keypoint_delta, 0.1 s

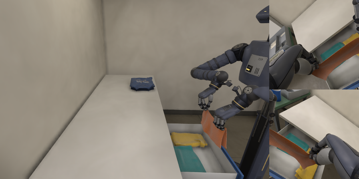R 457 475 846, 9 98 -16, -99 8 -6, 0, tips 15 40 124, 22 51 126, 6 52 125, -13 47 122, -27 49 110. L 452 474 664, 10 99 5, 99 -9 -10, 0, tips 15 -41 125, 22 -52 126, 2 -50 125, -13 -47 122, -28 -49 110. Base. Camera 1487, 0 38 93, 100 0 0

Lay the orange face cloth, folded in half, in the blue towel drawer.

R513514498514498499515500499t507543472i496473485m500488493r500501500l500500500 L514515497512497500512499500t507455472i496528485m503512493r500500500 B500500500
